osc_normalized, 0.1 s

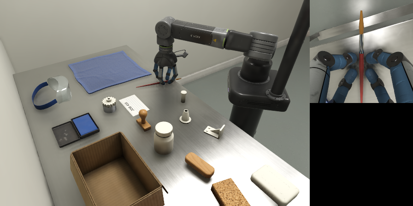R 462 243 15, 0 0 -100, 28 96 0, 26, tips 0 -21 147, 21 0 146, 0 20 147, -21 0 146. Camera 314 1161 596, 17 -77 -61, -98 -21 -1

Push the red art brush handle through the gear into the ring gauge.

[0.000, 0.000, 0.000, 0.000, 0.000, 0.000, 0.78, 0.000, 0.010, -0.001, -0.007, 0.000, 0.000, 0.000, 0.000, 0.000, 0.007, 0.000, -0.001]
